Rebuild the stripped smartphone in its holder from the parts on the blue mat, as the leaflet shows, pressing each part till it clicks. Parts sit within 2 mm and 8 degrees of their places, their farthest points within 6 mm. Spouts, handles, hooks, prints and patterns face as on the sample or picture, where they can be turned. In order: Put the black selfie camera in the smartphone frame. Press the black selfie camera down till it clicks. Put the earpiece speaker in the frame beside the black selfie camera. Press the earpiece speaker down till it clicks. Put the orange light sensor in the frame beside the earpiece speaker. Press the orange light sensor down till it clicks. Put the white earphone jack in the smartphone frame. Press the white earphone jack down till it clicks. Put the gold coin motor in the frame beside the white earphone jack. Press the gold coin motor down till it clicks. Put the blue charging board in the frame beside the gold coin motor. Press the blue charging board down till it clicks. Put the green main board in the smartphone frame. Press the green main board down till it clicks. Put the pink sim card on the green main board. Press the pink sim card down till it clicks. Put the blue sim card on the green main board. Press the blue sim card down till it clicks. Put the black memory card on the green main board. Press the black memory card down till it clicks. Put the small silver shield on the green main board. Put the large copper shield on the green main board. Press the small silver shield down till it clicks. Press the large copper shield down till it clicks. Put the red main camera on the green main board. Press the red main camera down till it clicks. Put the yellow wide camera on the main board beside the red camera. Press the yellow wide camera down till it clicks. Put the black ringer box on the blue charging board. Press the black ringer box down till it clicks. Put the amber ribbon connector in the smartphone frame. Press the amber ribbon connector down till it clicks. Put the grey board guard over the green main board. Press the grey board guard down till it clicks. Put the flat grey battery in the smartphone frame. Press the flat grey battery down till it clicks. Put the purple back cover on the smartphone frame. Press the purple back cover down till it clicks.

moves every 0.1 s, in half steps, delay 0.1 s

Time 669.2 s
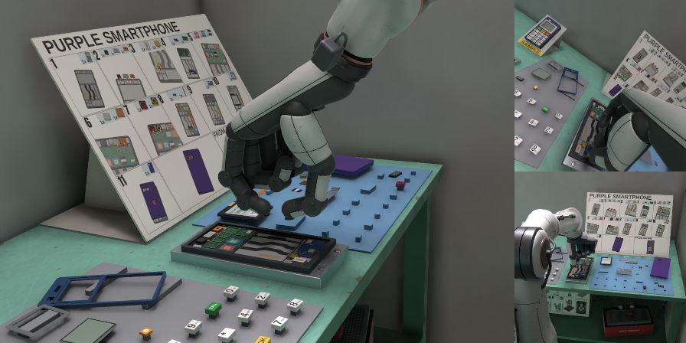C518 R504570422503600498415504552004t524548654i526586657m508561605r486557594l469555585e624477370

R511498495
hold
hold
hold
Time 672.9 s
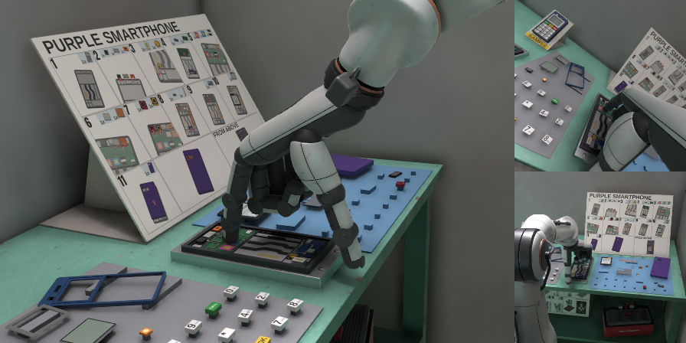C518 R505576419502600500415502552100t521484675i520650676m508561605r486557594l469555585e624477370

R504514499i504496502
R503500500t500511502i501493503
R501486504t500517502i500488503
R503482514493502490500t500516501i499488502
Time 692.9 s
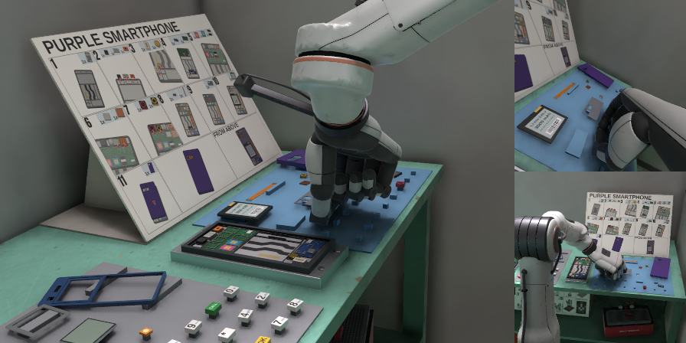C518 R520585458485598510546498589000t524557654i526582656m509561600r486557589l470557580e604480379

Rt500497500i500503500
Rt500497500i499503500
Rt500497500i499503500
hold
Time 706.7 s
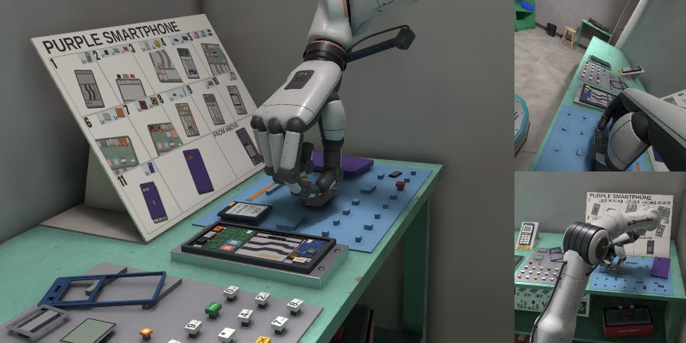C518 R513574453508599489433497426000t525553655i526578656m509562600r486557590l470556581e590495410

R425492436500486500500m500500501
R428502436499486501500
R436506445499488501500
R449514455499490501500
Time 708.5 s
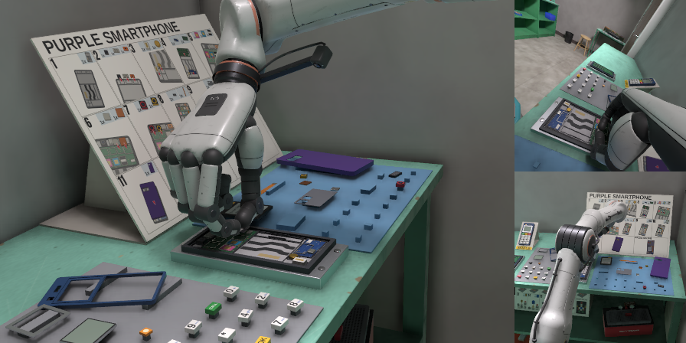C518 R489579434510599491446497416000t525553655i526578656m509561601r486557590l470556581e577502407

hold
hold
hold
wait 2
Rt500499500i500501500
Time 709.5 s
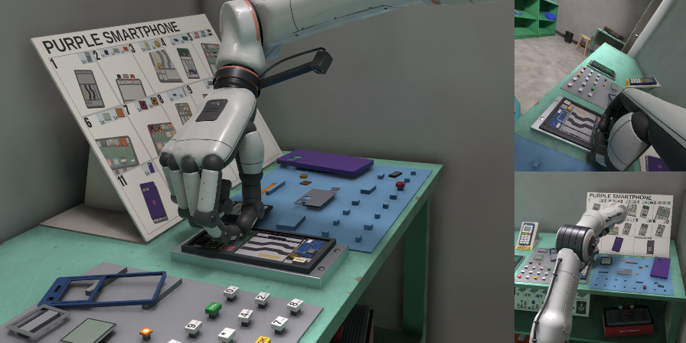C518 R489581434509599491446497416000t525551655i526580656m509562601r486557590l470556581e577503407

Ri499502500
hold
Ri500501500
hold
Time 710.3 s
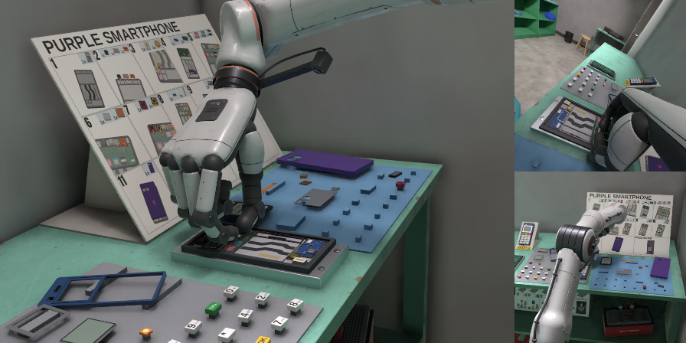C518 R489581434509599491446497416000t525553655i526584656m509561604r486557593l469555584e577503407

Rt500504500r500500501
hold
Rt500503500
Rt500499500
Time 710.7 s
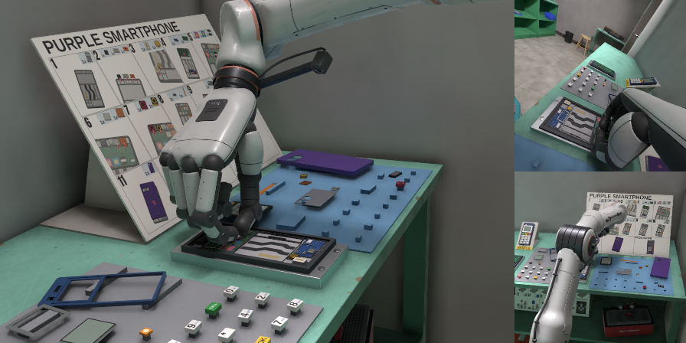C518 R489581434510599491446497416000t525557655i526584656m509561605r486557594l469555584e577503407

Rt500499499i500499499m500500498r500500498l501501499
Rm500500497r500500497l501501497
Rt500501500i500498500m500500496r500500496
Rt500501500l500500498
Rm500500498r500501498l500500499
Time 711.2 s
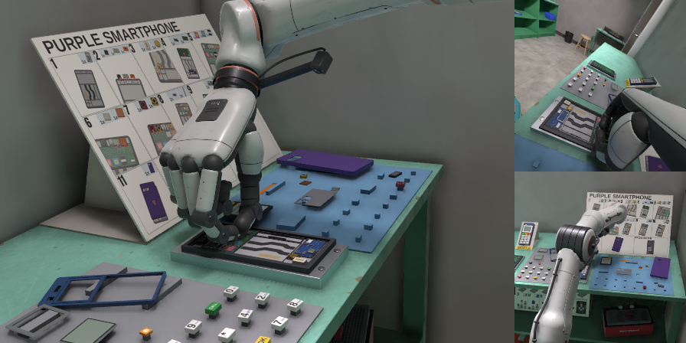C518 R489581434509599491446497416000t525557654i526582656m509562602r486557591l470556582e577503407

Rl500500499
Rm500500499
Rr500500499
hold
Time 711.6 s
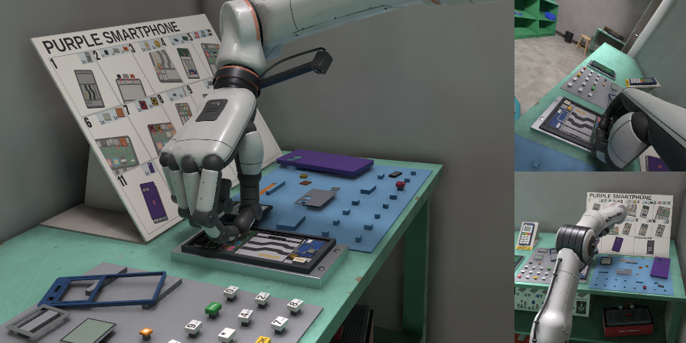C518 R489581434509599491446497416000t525557654i526582656m509562600r486558589l469556580e577503407

hold
R503496500
R503492500
R500486500
R500482500
R501484499
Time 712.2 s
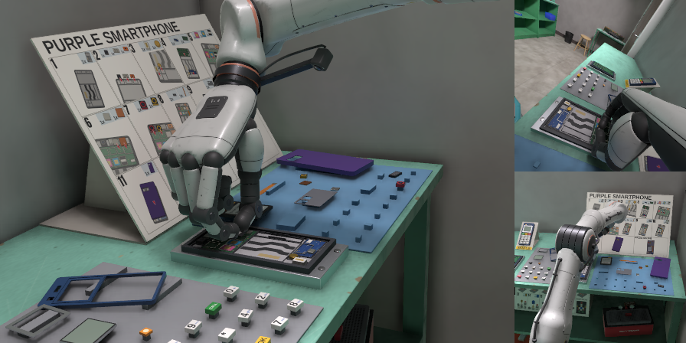C518 R489579434509599491446497416000t525557654i526582656m509562600r486558589l469556580e577502407

R503488500
R503492500
hold
hold
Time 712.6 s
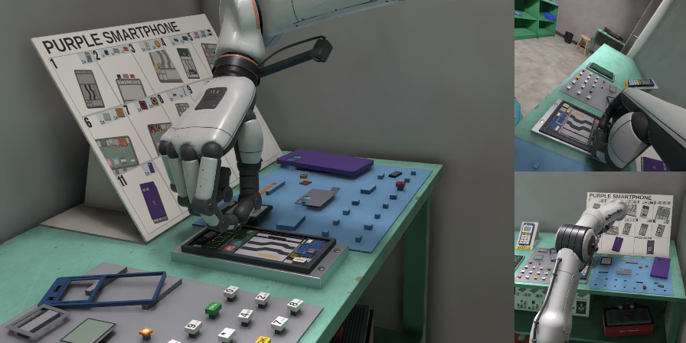C518 R489577434509599491446497416000t525557654i526582656m509562600r486558589l469556580e577502407

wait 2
R506490503
R515482507
R533478521499496499500
R553482532497494497500
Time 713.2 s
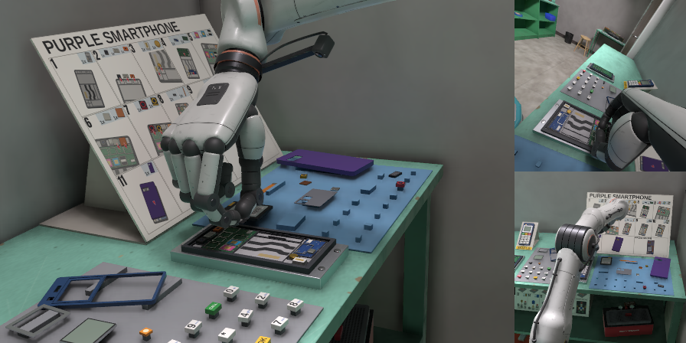C518 R490575435509599491446497416000t525557654i526582656m509562600r486558589l469556580e578501407

R570492544499494496500
R577500548497492494500
R570510544497492494500
R560520540497494494500
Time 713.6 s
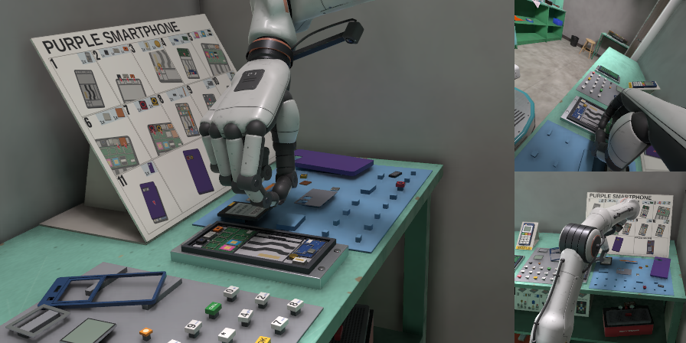C518 R506573445512599490451497413000t525557654i526582656m509562600r486558589l469556580e584500411

R543528525499496496500
R528534515499496496500
R513526505
R506518503
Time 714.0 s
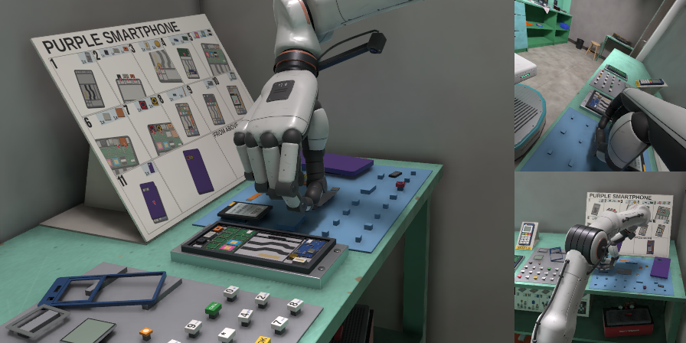C518 R514579450514598489453497412000t525557654i526582656m509562600r486558589l469556580e585501413

R503508500
hold
hold
hold
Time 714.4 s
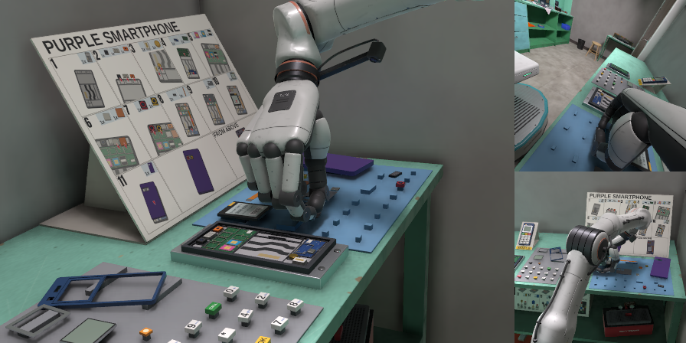C518 R515582450515598489453497412000t525557654i526582656m509562600r486558589l469556580e585501414

hold
R501502499t500503499i500497499
R501506499
R501512499
R501514499t500502499i500498499
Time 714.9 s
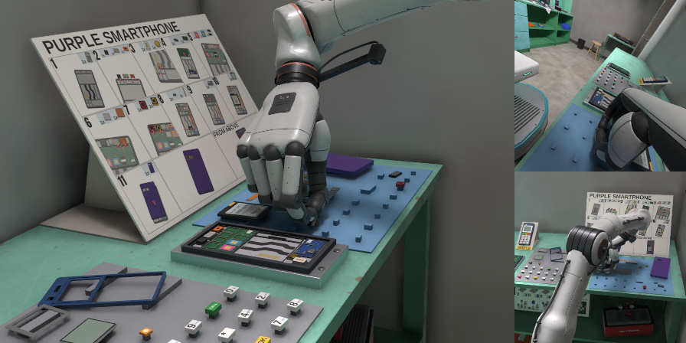C518 R515583450515598489453498412000t525559653i526580656m509561600r486558589l469556580e584501414

R501512499t500503499i500497499
R500508500m500501499
R500504500t501503499i501496499r500500499l501501499
Rt500491501i500502501m500499505r500500503l500500502
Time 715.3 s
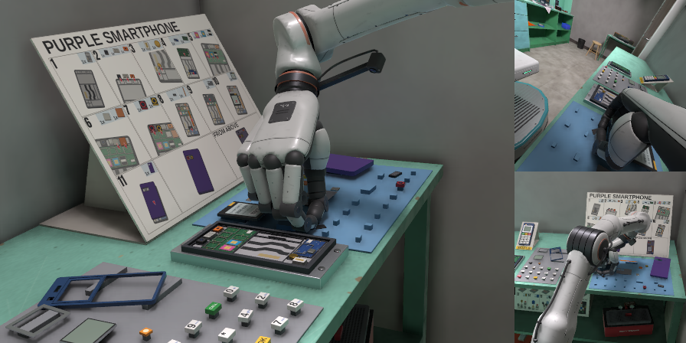C518 R514585450515598489453497412000t525561653i526579655m509562599r486558589l469556580e584502414

Rt500487502i499506501
hold
Ri499505501m500501502r500500503l501500502
Rt499496500l501500502
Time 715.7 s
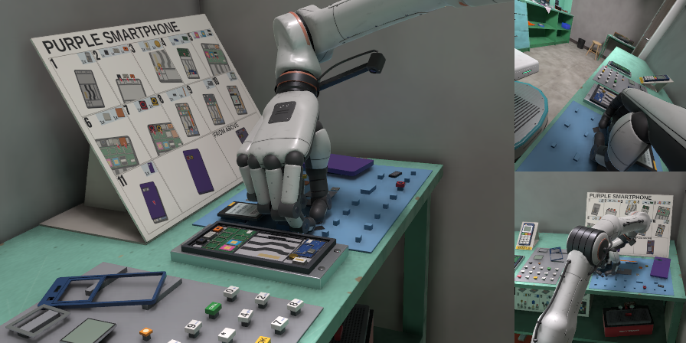C518 R514585450515598489453497412001t525550654i525584656m509561604r486558591l469556582e584502414

Ri500501500r500499502
Rt499497501
hold
Rt500499501
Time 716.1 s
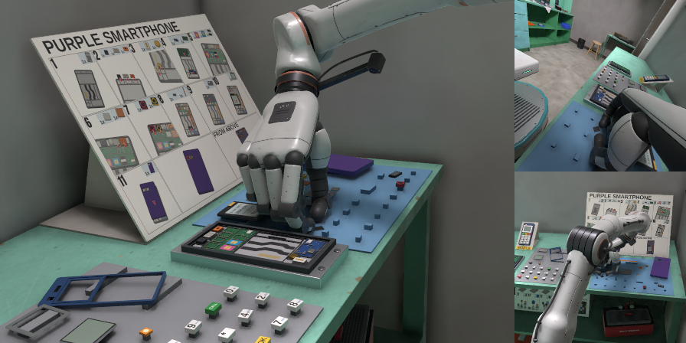C518 R514585450515598489453498412005t524547654i525585656m509561605r486557594l470556584e584502414

hold
Rt500500501
hold
Rt500497501i500502500
R504498502504500499500t500490502i499508500
R506496503509500497500t499483502i498513500
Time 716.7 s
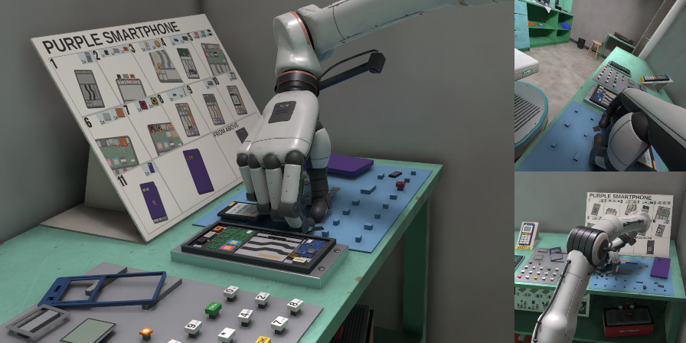C518 R514585450515598490453498412006t524547654i525586656m509562605r486557594l470556584e584502414

R504496504510500496500t499482499i498513500
R504496504510500496500t499483499
R506494506510500496500t499495499
R506494506509500497500t500502500i500502500
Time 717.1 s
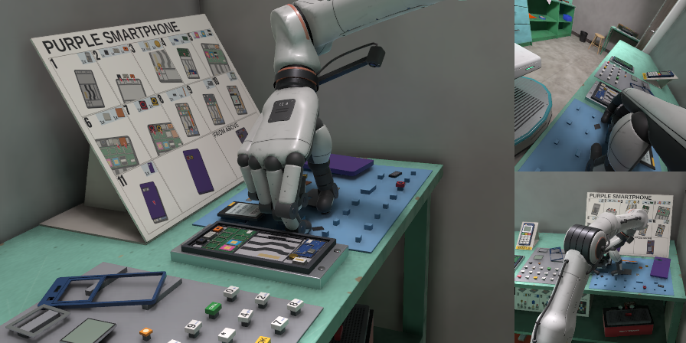C518 R516585452518598497453506412034t523526654i523600656m509562605r486557594l470556584e585500413

R504496507507500499500t500506500i500501500
R506498506
R507498507t500502500
R505498509
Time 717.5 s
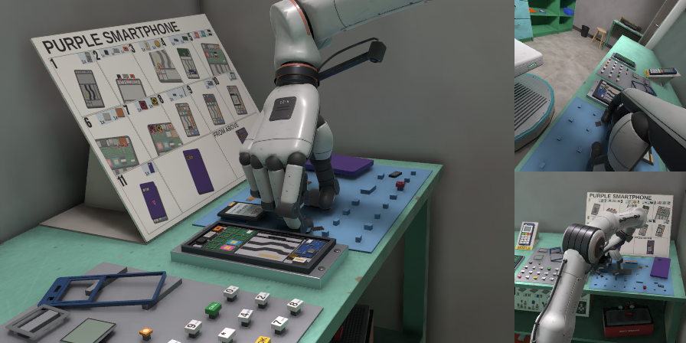C518 R516584454519598501453510412029t523531655i523602656m509562605r486557594l470556584e585499411

R504498504
hold
hold
hold
R503496503
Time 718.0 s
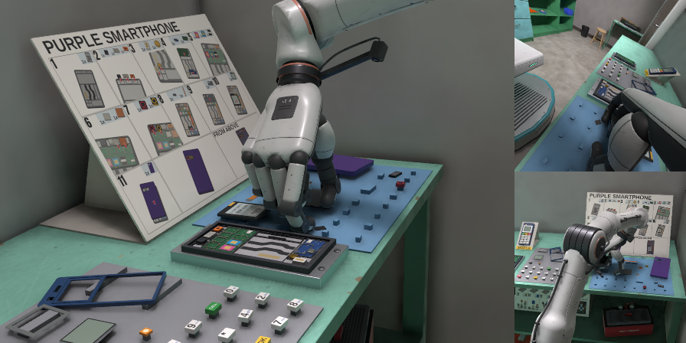C518 R517584455519598501453510412029t523531655i523602656m509562605r486557594l470556584e585499412

R504492504t499499503i499501503
R504492504
hold
R503496500
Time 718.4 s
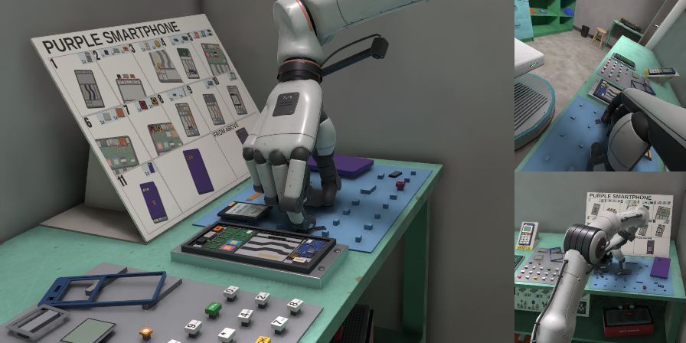C518 R518583455519598501453510412030t522530657i523603659m509562605r486557594l470556584e585500412

R504492502t500499502i500501502
R504492504t498499502i499502503
Rt498499502
Rt499499502
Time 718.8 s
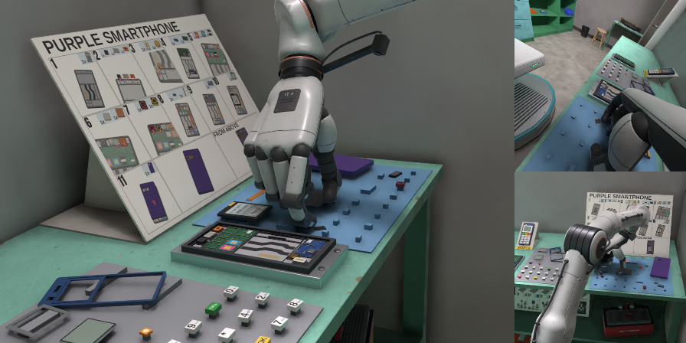C518 R518582456519598501453510412032t521529659i522604662m509562605r486557594l470556584e586499412

R501498499
R503494500t501499501
R504492504t501498502i500501502
R504492504t500499502i499501503
Rt500499503i500501503
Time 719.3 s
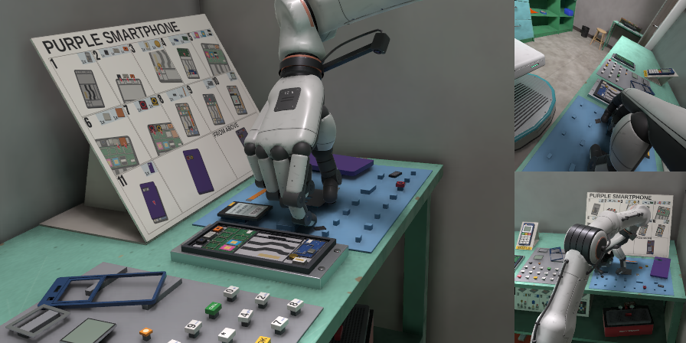C518 R518581457519598501453510412035t522528662i522606664m509562605r486557594l470556584e586500413

R504496502t500499502
R504492504t500499502i500501501
R503492503t500499502i500502503
hold
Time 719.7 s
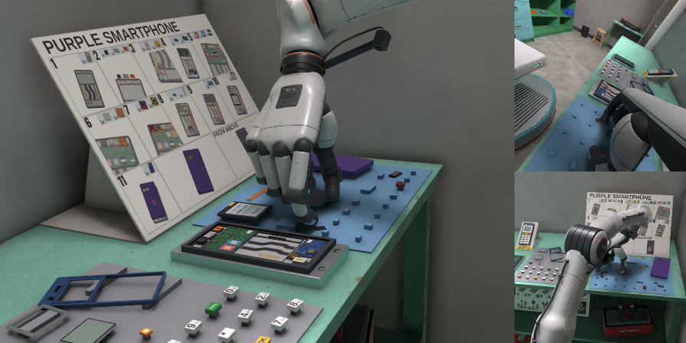C518 R519580458519598501453510412036t522526665i522607666m509562605r486557594l470556584e586500413

R501498499t500499502
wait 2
R501492499
R501488499t500502496i500497495
R500486500t502509487i502492487
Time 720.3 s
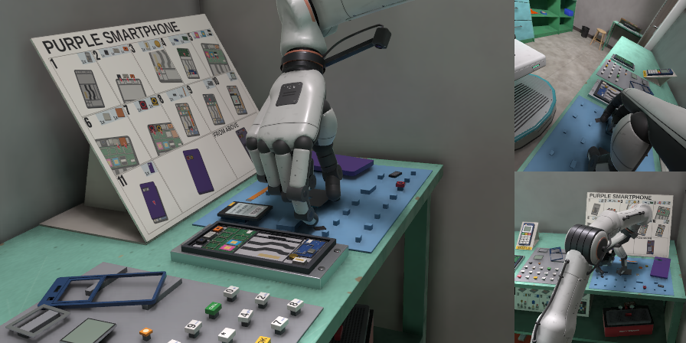C518 R519579457519598501453510412038t522525667i522608669m509562605r486557594l470556584e586499413

R500488500t502512488i502488489
R497488497t502511492i502489494
R497490494499502501500t501507498i501491499
R496492493497506503500i501493500
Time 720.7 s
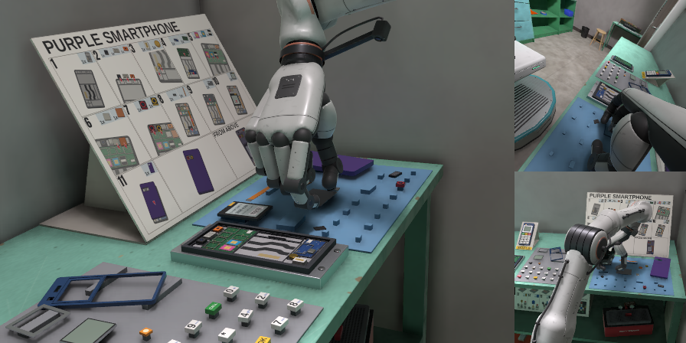C518 R518577457519598501453510412021t524537655i524596657m509562605r486557594l470556584e586499413

R496494493496508504500i501495500
R494496494497508506500t500503500i500495500
R494498494497508506500i500496500
R495498491496508504500t500503500
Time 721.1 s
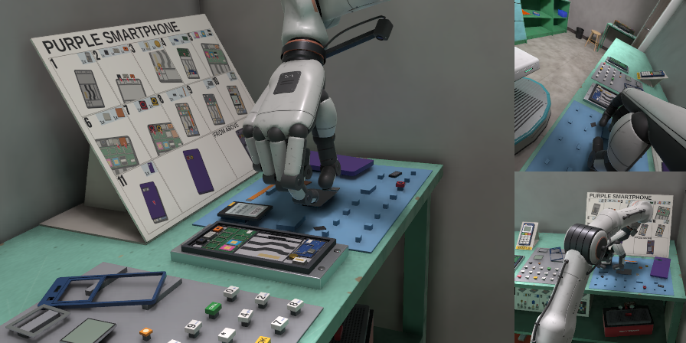C518 R517576456516599497448506415012t524542655i525588657m509561605r486557594l470556584e588498412

R495498491496506504500t500504500
R494498494498506504500t500504500
R496498493498508504500t500501499i500498499
R495500491497508506500t501504498i501494497m500500497r500501497l500500498
